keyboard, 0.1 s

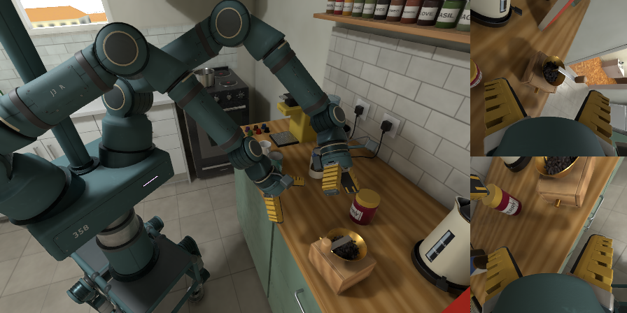R 130 490 451, 62 77 -16, -58 31 -75, 87. L 246 426 416, 8 66 -75, -69 -50 -52, 87. Camera 596, -3 59 81, 100 5 0

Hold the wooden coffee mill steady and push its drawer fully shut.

esc
